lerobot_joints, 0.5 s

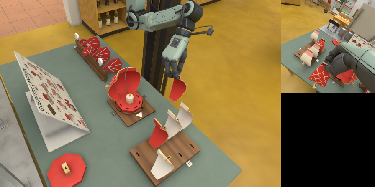R joints -113 2 121 -36 -107 79, 20 434 1020, -12 17 -98, 92 38 -5, 0, tips 20 47 149, 31 66 150, 8 66 150, -13 52 67. Torso joints 787. Base. Camera 440 966 1584, -29 -62 -73, -93 37 6
{"j1.pos": -112.8, "j2.pos": 1.7, "j3.pos": 120.6, "j4.pos": -36.4, "j5.pos": -107.5, "j6.pos": 78.6, "grip.pos": 0, "thumb_x.pos": 19.7, "thumb_y.pos": 46.5, "thumb_z.pos": 148.7, "index_x.pos": 30.9, "index_y.pos": 66.3, "index_z.pos": 150.1, "middle_x.pos": 8.0, "middle_y.pos": 65.6, "middle_z.pos": 149.8, "ring_x.pos": -13.4, "ring_y.pos": 52.1, "ring_z.pos": 67.4, "t1.pos": 787.0, "forward.pos": 0.0, "left.pos": 0.0, "turn_left.pos": 0.0}

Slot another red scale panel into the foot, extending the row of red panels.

{"j1.pos": -110.7, "j2.pos": -14.1, "j3.pos": 134.1, "j4.pos": -40.4, "j5.pos": -106.9, "j6.pos": 79.8, "grip.pos": 0, "thumb_x.pos": 20.6, "thumb_y.pos": 58.7, "thumb_z.pos": 145.0, "index_x.pos": 29.8, "index_y.pos": 61.2, "index_z.pos": 148.3, "middle_x.pos": 7.8, "middle_y.pos": 60.0, "middle_z.pos": 147.5, "ring_x.pos": -13.3, "ring_y.pos": 51.4, "ring_z.pos": 67.4, "t1.pos": 787.0, "forward.pos": 0.0, "left.pos": 0.0, "turn_left.pos": 0.0}
